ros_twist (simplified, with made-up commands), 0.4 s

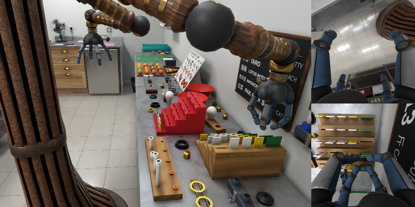R 678 -565 200, -1 1 -100, 37 -93 -2, 36, tips 0 -28 179, 28 -1 178, 0 28 179, -28 0 179. L 300 502 278, 0 0 -100, 0 -100 0, 195, tips 0 110 179, 110 0 179, 0 -110 179, -110 0 179. Base. Camera -86 -1006 602, 46 79 -39, 87 -50 2

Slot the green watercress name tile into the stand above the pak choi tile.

right_twist: {linear: {x: 0.006, y: -0.013, z: -0.019}, angular: {x: 0.00, y: -0.02, z: -0.04}}
right_gripper: {position: 0.036}
right_thumb: {thumb_x: 0.000, thumb_y: 0.000, thumb_z: 0.000}
right_index: {index_x: 0.000, index_y: 0.000, index_z: 0.000}
right_middle: {middle_x: 0.000, middle_y: 0.000, middle_z: 0.000}
right_ring: {ring_x: 0.000, ring_y: 0.000, ring_z: 0.000}
left_twist: {linear: {x: -0.001, y: 0.001, z: 0.000}, angular: {x: 0.00, y: 0.00, z: 0.00}}
left_gripper: {position: 0.195}
left_thumb: {thumb_x: 0.000, thumb_y: 0.000, thumb_z: 0.000}
left_index: {index_x: 0.000, index_y: 0.000, index_z: 0.000}
left_middle: {middle_x: 0.000, middle_y: 0.000, middle_z: 0.000}
left_ring: {ring_x: 0.000, ring_y: 0.000, ring_z: 0.000}
cmd_vel: {linear: {x: 0.000, y: 0.000}, angular: {z: 0.000}}
